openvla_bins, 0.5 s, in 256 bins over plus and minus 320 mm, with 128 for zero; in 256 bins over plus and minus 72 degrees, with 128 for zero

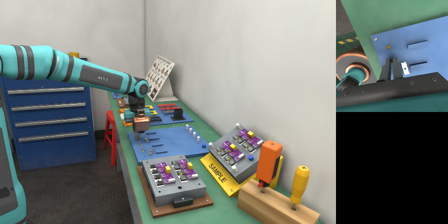R -138 105 1057, -3 93 36, 95 -8 29, 8. Base. Camera 497, 3 -93 -36

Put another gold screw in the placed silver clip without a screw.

134 122 115 128 128 128 11 128 128 128
